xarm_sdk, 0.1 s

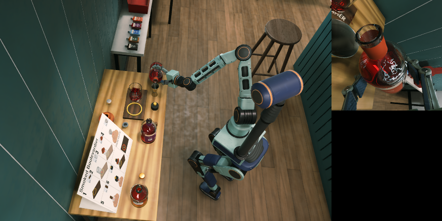R 649 86 936, 91 1 -41, 41 -13 90, 85. Base. Camera -99 1011 2330, 31 -45 -84, -75 -65 7
arm.set_servo_cartesian([648.8, 85.5, 936.1, 114.4, -6.8, 87.4])
arm.set_gripper_position(526)
base.move(0.0, 0.0, 0.0)

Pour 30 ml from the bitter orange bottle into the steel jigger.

arm.set_servo_cartesian([649.2, 86.5, 942.1, 113.8, -2.8, 89.0])
arm.set_gripper_position(466)
base.move(-0.1, 0.0, 0.0)
